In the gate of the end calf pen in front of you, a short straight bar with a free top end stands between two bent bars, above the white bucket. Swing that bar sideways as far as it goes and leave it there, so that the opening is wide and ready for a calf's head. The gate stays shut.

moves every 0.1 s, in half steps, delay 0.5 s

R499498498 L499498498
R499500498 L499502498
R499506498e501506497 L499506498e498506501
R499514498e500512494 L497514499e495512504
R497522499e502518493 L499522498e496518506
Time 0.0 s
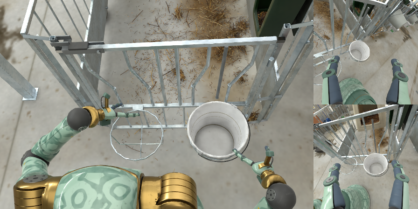C563 R546709312481550585598518511083t500451596i500549597e518727244 L453709350571557541568458440083t500550596i500451597e375720311

R497528499e501526496 L499528498e496526506
R499534498e501532496 L497534499e496534506
R499540498e499536496 L497540499e495540504
R499548498e494538496 L499548498e496542501
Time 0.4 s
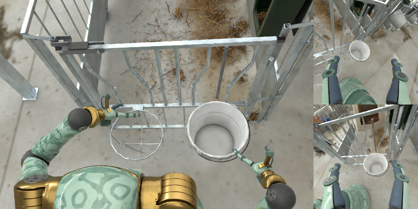C563 R546710312481550585598518511083t500451596i500549597e518727244 L453710350571557541568458440083t500550596i500451597e375721311

R499550498e492540496 L499550498e496544499
R499548496e495540497 L499548496e496544501
R499544498e497540499 L499546496e497544503
R499542498e500540500 L499542498e499544504
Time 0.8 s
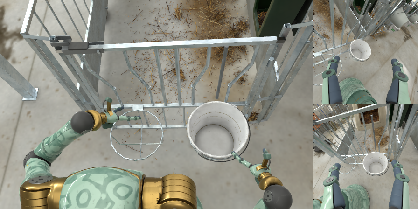C563 R546718313481550585598518511083t500450596i500549597e518735242 L453718350571557541568458440083t500550596i500451597e374728312

R497540499e500540500 L500540500e500544506
R497540499e500540500 L499540498e500544506
R499542498e500540500 L497542499e499544504
R499544498e498540501 L497544499e499544504
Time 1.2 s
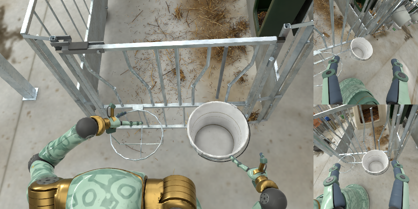C563 R546728312481550585598518511083t500450596i500549597e516741241 L453728350571557541568458440083t500550596i500451597e373735312

R499540498e500540500 L499540498e500544506
R499542498e500540500 L499542498e500544506
R499544498e498540501 L500546500498500501500e499546504
R499542498e498540501 L500548500e501546502
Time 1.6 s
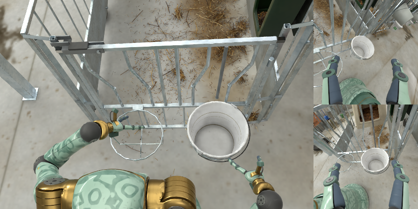C563 R546737313481550584598518511083t500450596i500549597e516750241 L453737350571557541568458440083t500550596i500451597e373745313

R499538498e498538501 L500546500497500499500e501546502
R499538498e500538500 L498546501496500499500e499546503
R499542498498500501500e498538501 L498552501496500499500e499546503
R497542499e499540503 L499552503496500501500e501548502
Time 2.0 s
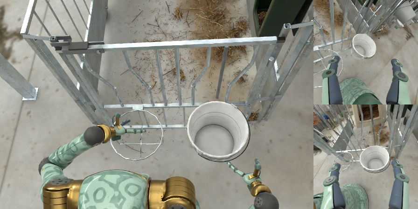C563 R546748313481550585598518511083t500450596i500549597e515761241 L453748350571557541568458440083t500550596i500451597e372757314

R497540499500500500500e499538503 L501548502496500501500e501546504
R499538498e498536501 L501546502e501544504
R499540498e496538501 L500550500496500499500e498546501
R499538498e499538503 L498550501496500499500e498546501
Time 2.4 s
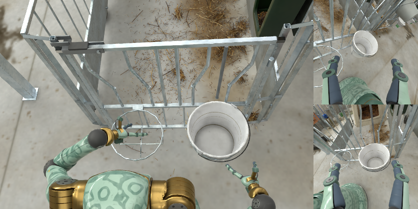C563 R546755313481550585598518511083t500450596i500549597e515767241 L453757350571558539568456441083t500550596i500451597e372764315

R499540498e497538503 L499552503496500499500e500548500
R499542498e496538501 L499552503496500499500e500548500
R499542498e496538501 L500552500496500499500e501548502
R499540498e499538503 L500552500496500501500e501548504
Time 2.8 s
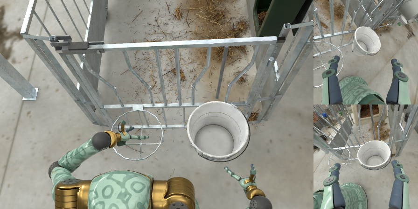C563 R546764313481550584598519511083t500450596i500549597e514775241 L453768351571559538568455442083t500550596i500451597e372774315

R499540498e497538503 L499554503496500501500e501548504
R499540498e497538503 L499554503496500499500e501548502
R499540498e497538503 L498552501494500500500e501548502
R499540498e495538504 L500552500494500500500e501546504
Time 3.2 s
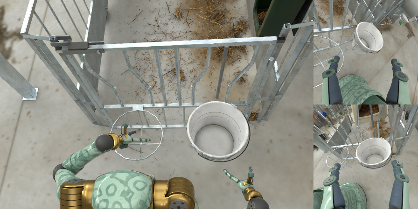C563 R546775312481550584598519511083t500450596i500549597e513785242 L453781352571560535568452444083t500550596i500451597e372787315

R499540498e495538504 L501554502496500499500e501546502
R499540498e497538503 L501552502496500499500e501546502
R499536498e497536503 L498548501496500501500e501546504
R499532498e499534503 L500542500496500501500e503544508
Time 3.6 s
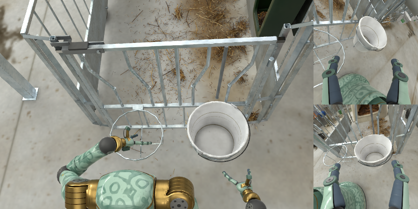C563 R546782312481550584598519511083t500450596i500549597e512791242 L453791352571562534568451446083t500550596i500451597e372795316

R499524498e501530502 L500532500e503540509
R499516498502500499500e500520500 L500522500497500499500e503528508
R499510498e500512500 L499514498e499514503
R499504498 L499506498e500504500
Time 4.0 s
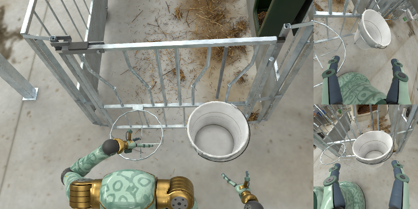C563 R546792312481550584598519511083t500450596i500549597e511801243 L453804353571563531568449448083t500550596i500451597e372807316

hold
hold
hold
hold
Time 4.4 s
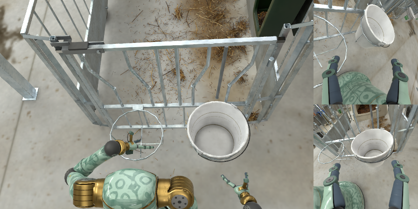C563 R546796312481550585598518511083t500450596i500549597e511805243 L453809353571564530568448449083t500550596i500451597e373813318

hold
hold
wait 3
R499498523500494494500
R500496551499488485500
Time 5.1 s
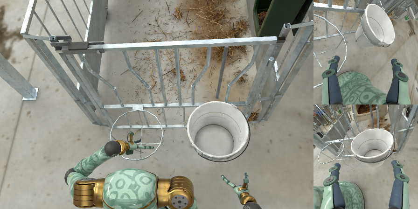C563 R546796312481550585598518511083t500450596i500549597e511806243 L453810353571564530568448449083t500550596i500451597e373813318

R501496573497482480500
R502494588498480475500
R502494594499478473500
R502494594497476472500
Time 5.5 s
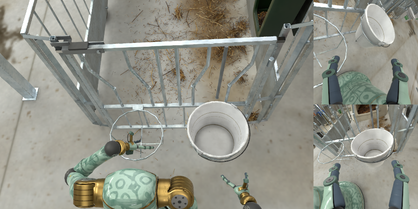C563 R546796312481550585598518511083t500450596i500549597e511806243 L453810353571564530568448449083t500550596i500451597e373813318

R503494596497476472500
R503492596499478473500
R500492595499478473500
R500494595497478473500
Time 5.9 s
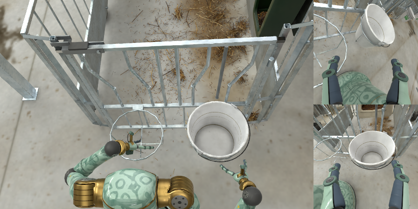C563 R546796327478554582597505522083t500450596i500549597e523806249 L453810353571564530568448449083t500550596i500451597e373814318

R502494594497478473500
R500494595497478473500
R498494596499476473500
R500492595499476473500
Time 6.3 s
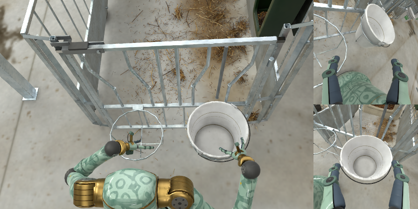C563 R547795348476559577591486539083t500450596i500549597e539801263 L453810353571564530568448449083t500550596i500451597e373814318

R499492587498478475500
R503494577498482475500e519332576
R506494576498482475500e492330589
R503494585497480473500e468374612
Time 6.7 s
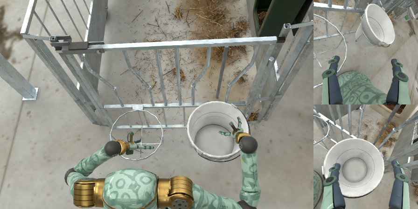C563 R547794368476566572579470554083t500450596i500549597e552789279 L453810353571564530568448449083t500550596i500451597e373814318

R494494597498478475500
R493494599498480475500
R493494593500484481500e451504607
R491494579501488489500e463538584
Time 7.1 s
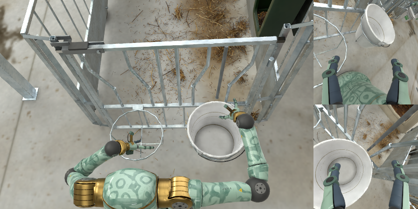C563 R547793387477571567562458566083t500450596i500549597e559762295 L453810353571564530568448449083t500550596i500451597e373814318

R493496561500494494500e471560565 Le501502502
R498498545e475562551
R499498530e477550539
R500500513e485530520
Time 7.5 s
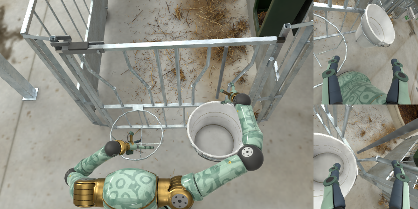C563 R548792407482576563543449574083t500450596i500549597e551744318 L453810353571564530568448449083t500550596i500451597e373813317

hold
hold
hold
hold
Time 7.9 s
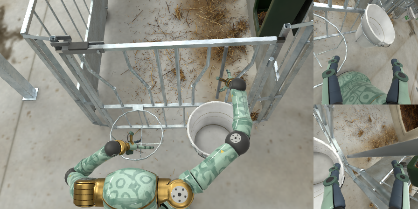C563 R546792422483577562536446577083t500450596i500549597e544754332 L453810353571564530568448449083t500550596i500451597e373814317

hold
R497494497
R496494495
hold
R497496497
hold
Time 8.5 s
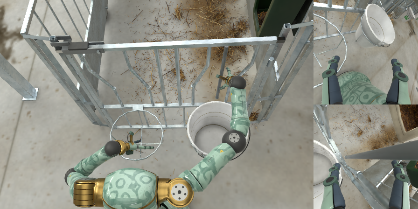C563 R547792424483577562536446576083t500450596i500549597e543757334 L453810353571564530568448449083t500550596i500451597e373813317

hold
R491500499500498500500
R478504499502496499500
R463512497504492499500e500496500
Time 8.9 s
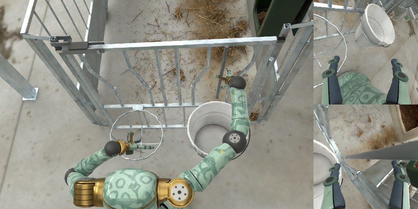C563 R546792423483577562536446576083t500450596i500549597e543757334 L453810353571564530568448449083t500550596i500451597e373813317

R451518497506486498500e499492503
R444522497506484498500e496494508
R441526499505484496500e493498511
R442528498505484496500i500497501
R442528498505484496500
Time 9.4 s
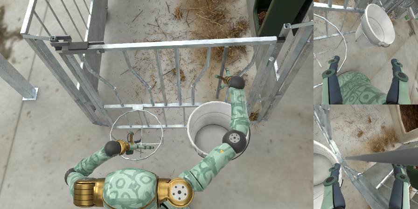C563 R544792424482576562535446577083t500450596i500549597e543757334 L453810353571564530568448449083t500550596i500451597e373813317

R449528498506486498500i500496502
R456522500506490498500
R466518499504494499500
R476512497501496497500i500496502
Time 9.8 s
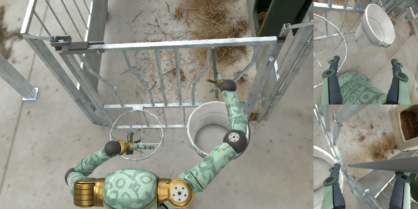C563 R534797424477574563526443578083t500450596i500551596e543755334 L453810353571564530568448449083t500550596i500451597e373814318

R487506498
hold
hold
R509492489
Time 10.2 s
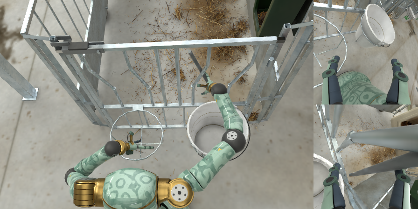C563 R522804424471572563517439577083t500450596i500550596e542757335 L453810353571564530568448449083t500550596i500451597e373814317

R519482475i500495502
R529468454500500500500i500496501
R530456439i500500499
R523450429i500503499
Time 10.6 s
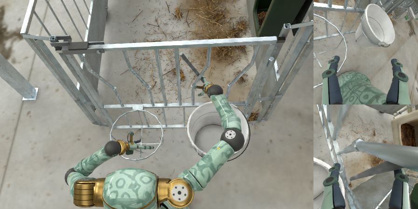C563 R520805424471572563516439577083t500450596i500550597e542757336 L453810353571564530568448449083t500550596i500451597e373814318

R514446428
R508446428
R502446430
R499454441
